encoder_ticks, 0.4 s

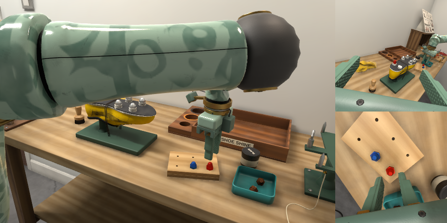R joints 112 50 -118 90 -107 81 -76, 552 -325 833, 2 0 -100, 100 0 2, 28. L joints -19 29 63 142 -83 75 -60, 348 336 1055, 75 -65 -7, -65 -76 -1, 110. Torso joints 240. Base. Camera -1 -551 1189, 76 52 -38, 57 -82 3
3317,2619,705,3070,828,2971,1180,28,1831,2379,2761,3658,1100,2901,1361,110,240,0,0,2048

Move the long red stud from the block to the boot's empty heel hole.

3268,2610,708,3053,819,2926,1200,28,1831,2379,2760,3658,1100,2901,1361,110,240,0,0,2048
